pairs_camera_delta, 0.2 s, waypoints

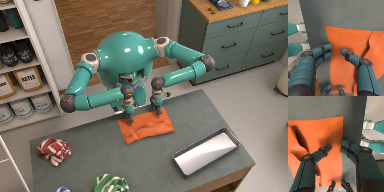R -87 132 1507, 1 65 76, -32 -72 62, 22, tips 0 -20 146, 12 21 147, -12 18 147. L 76 88 1544, 1 66 75, 32 71 -62, 22, tips 0 21 146, 12 -18 147, -12 -19 146. Base. Camera 2101, -1 -66 -76

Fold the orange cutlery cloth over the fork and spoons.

R: position x=+0 y=+2 z=+1 grip=-11 thumb thumb_x=+0 thumb_y=+6 thumb_z=-1 index index_x=+0 index_y=-7 index_z=-1 middle middle_x=+0 middle_y=-5 middle_z=+0 | L: position x=-1 y=+0 z=+2 rotation rx=+0.5 ry=+0.0 rz=+0.1 grip=-4 thumb thumb_x=+0 thumb_y=+0 thumb_z=-1 index index_x=+0 index_y=+5 index_z=+0 middle middle_x=+0 middle_y=+4 middle_z=+0 | base forward=+0 left=+0 turn_left=+0.0
